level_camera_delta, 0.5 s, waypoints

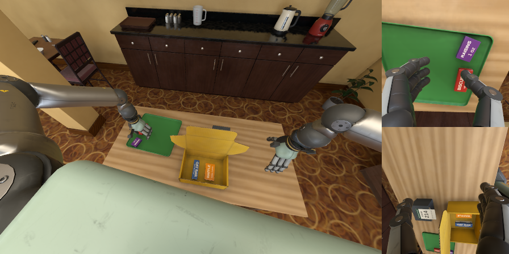R 375 565 225, 2 99 14, -17 14 -98, 126, tips 0 -75 145, 23 74 147, 0 74 147, -23 74 147. L -311 706 419, 1 100 1, -98 1 21, 61, tips 0 40 145, 23 -38 147, 0 -38 147, -23 -38 147. Base. Head 16 56. Camera 803, 0 83 56, 100 0 0

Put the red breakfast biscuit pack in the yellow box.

R500500500500500500500 L450529593499504501501t500500500m500500500r500500500 B500500500
